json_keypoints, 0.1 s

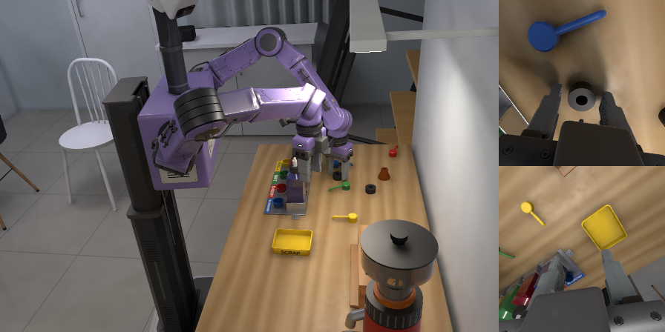R 420 -200 231, 0 0 -100, -56 -83 0, 50. L 529 119 23, 0 0 -100, 78 -62 0, 50. Base. Camera 370 -1279 905, -9 86 -51, 99 5 -10
{"right": {"points": [420.1, -200.4, 351.0, 439.6, -171.2, 231.0, 400.1, -229.2, 231.0]}, "left": {"points": [529.2, 119.0, 142.7, 556.4, 97.1, 22.6, 501.6, 140.5, 22.7]}, "base": [0.0, 0.0, 0.000]}

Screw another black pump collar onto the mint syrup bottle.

{"right": {"points": [419.7, -200.6, 351.2, 439.2, -171.4, 231.2, 399.7, -229.4, 231.2]}, "left": {"points": [529.1, 118.9, 135.9, 556.6, 96.9, 16.0, 501.8, 140.5, 15.8]}, "base": [0.2, 0.0, 0.000]}
